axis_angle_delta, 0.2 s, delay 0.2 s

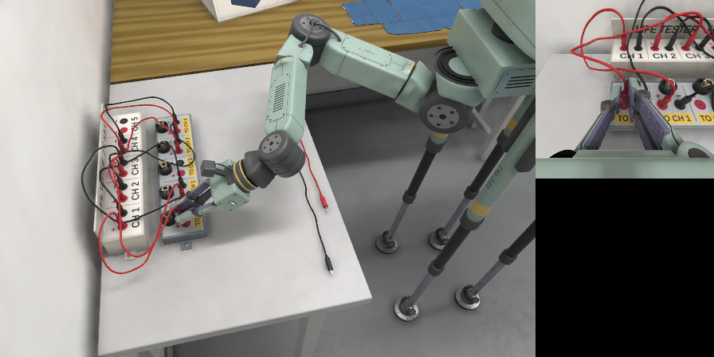R 848 189 65, 83 7 -55, 8 -100 0, 10. Base. Camera 728 667 772, -7 -61 -79, -99 12 0

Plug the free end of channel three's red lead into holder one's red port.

position: -0.5 0.1 -0.3; rotation: 0.10 0.93 0.35 0.6; gripper: 0.5
base: 0.0 0.0 0.0
